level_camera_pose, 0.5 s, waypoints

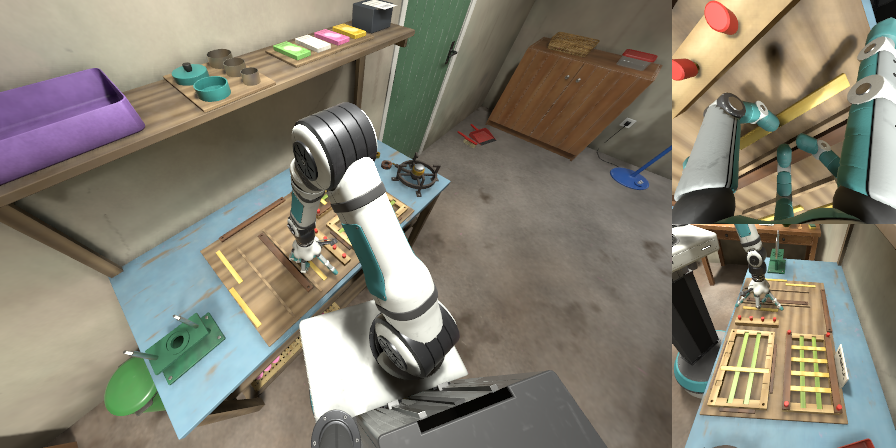R -103 835 420, 0 100 0, -73 0 -69, 29, tips 0 -23 132, 112 -36 130, 13 18 133, -13 18 132, -113 -37 129. Base. Camera 881, 0 81 58, 100 0 0
R474709355500600500427500431029t500500500i500500500m500500500r500500500l500500500 B500500500

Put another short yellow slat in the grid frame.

R474717355500600500427500431030i502499498
